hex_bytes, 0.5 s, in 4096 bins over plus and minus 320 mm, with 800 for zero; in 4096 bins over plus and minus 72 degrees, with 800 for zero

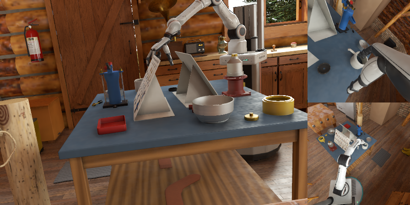R 32 197 1916, 1 100 0, -96 1 -29, 136, tips 21 -13 176, 34 145 178, 9 147 178, -14 57 94, -30 55 85. Base. Camera 1097, -3 23 97, 99 11 0

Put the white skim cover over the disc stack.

727A8C90580A7FC7ED000800800800800800800800800800800800800800800800800800800
